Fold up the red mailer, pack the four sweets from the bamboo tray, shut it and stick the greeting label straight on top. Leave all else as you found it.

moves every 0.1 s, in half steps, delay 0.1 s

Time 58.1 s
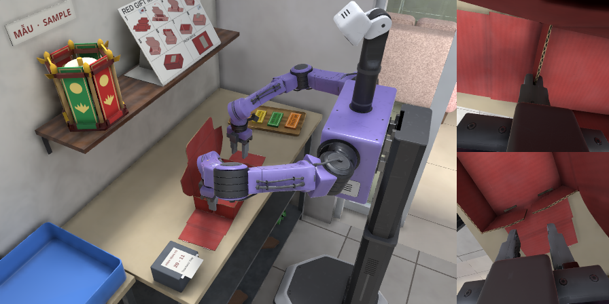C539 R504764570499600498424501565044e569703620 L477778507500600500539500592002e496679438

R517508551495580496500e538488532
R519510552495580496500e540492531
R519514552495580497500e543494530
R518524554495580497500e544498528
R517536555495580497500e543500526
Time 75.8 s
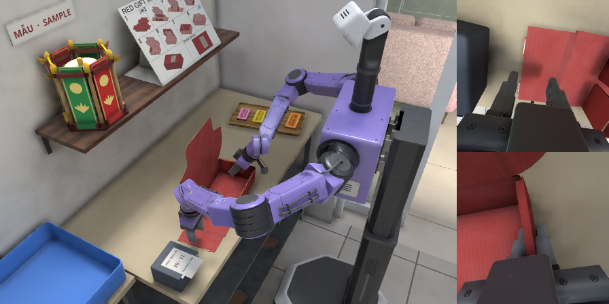C539 R494783563448582524539498592014e566706615 L463776474503600507539492592045e508683412

L500534500500498500500
L501548498
L500550500
L500546500
L499536502
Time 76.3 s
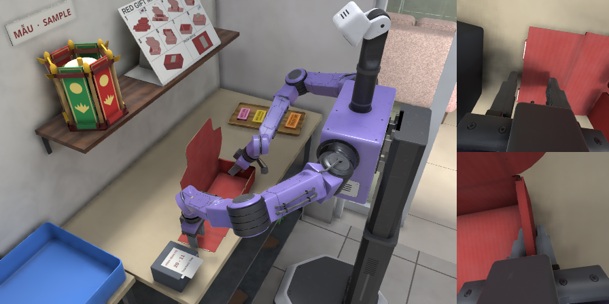C539 R494783563448582524539498592014e566706615 L464784474503600507538492592045e506684414

L502522510
L505512518
L506508519501498498500e493508510
L506508519
L504504515
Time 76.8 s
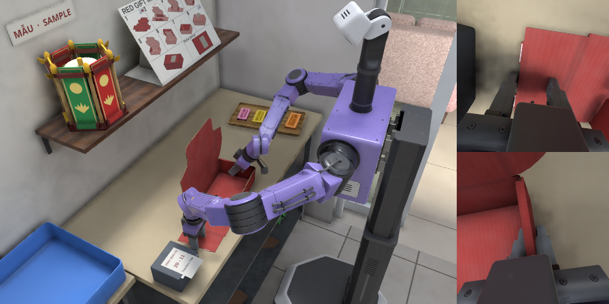C539 R494783563448582524539498592014e566706615 L464787475502600506538494592046e504685416

L503498513
L504494511
L503488513
L505480513503500499500
L505474518500500500500
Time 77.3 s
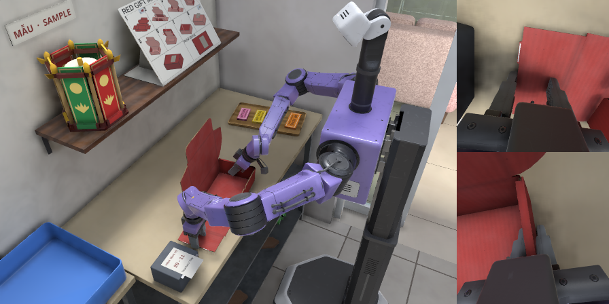C539 R494783563448582523539498592014e566706616 L464786475502600506537494593047e505685416

L507470521497500501500
R496514503 L507468526492500503500
L510468529488500505500
L512470535484500505500
L513474537481500506500
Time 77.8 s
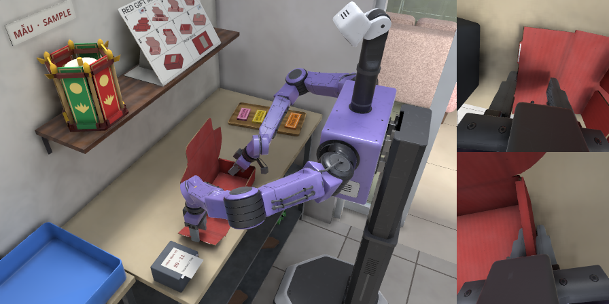C539 R494783564448582523539498592014e566706616 L465779478499600498537503593047e504681418

L514480540480500508500e479478548
L514484540480500508500e479480552
L514488540483500507500e481482553
L514492540488500505500e484486546
L515496538492502503500
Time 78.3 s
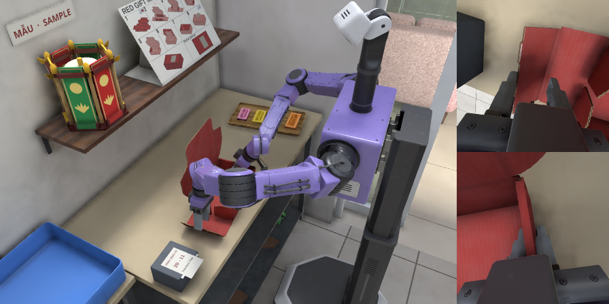C539 R494783564448582523539498592014e566706616 L468772484492598480536522591047e500675429

L512498535
L509498527504502497500
L497502501517500493500
L485504471533500487500
L475510447545500482500
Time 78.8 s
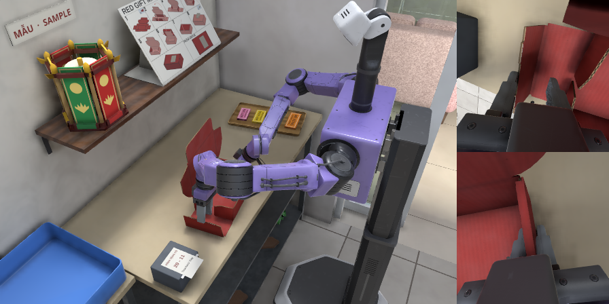C539 R494783564448582523539498592014e566706616 L470771488492598481537521591046e498673434

L474518440551500478500
L475528443550500480500
L477538451545500482500
L484542470533500487500
L493538488520500492500
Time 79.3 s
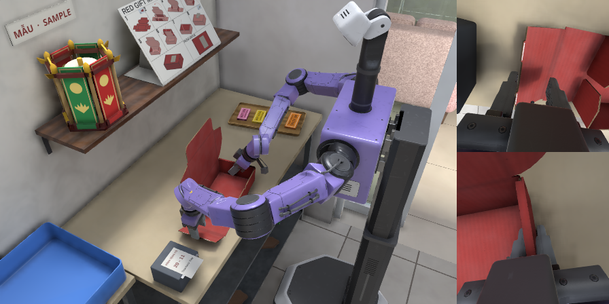C539 R494783564448582523539498592014e566706616 L465776476507599516537483591045e508683411

L502516514511500496500
L512494535503500499500e494498508
L517476551491500505500e486486520
L521468557478500509500e474474539
L519474556467500513500
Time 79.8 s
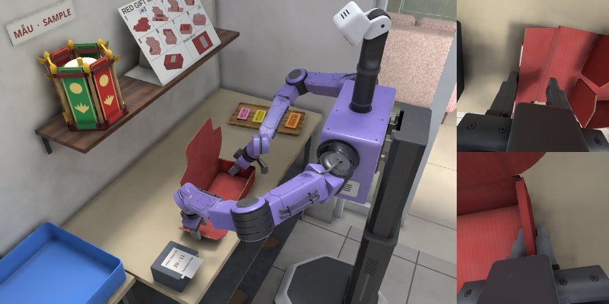C539 R494783564448582523539498592014e566706616 L467776481507598519537479591046e508684411

L516484548464500514500
L507492530472500511500
hold
hold
hold
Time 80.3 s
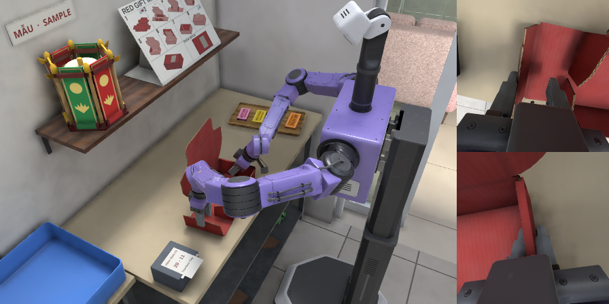C539 R494783564448582523539498592014e566706616 L470773489500600500538500593045e502677423

hold
L498500499500500500460
L496500498500500500460
L495498497500500500466
L493500496
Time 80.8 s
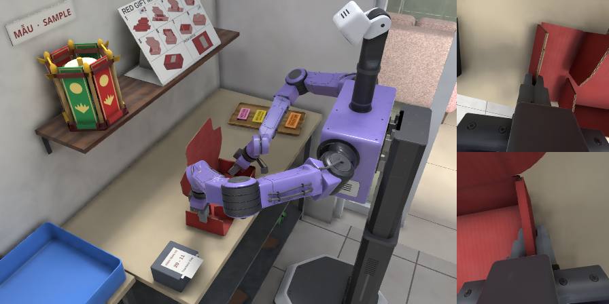C539 R494783564448582523539498592014e566706616 L469772488499600499538501593003e502677422

hold
L497498505501500498500
L500488513490500502500
L505474522479500507500
L510462534467500513500
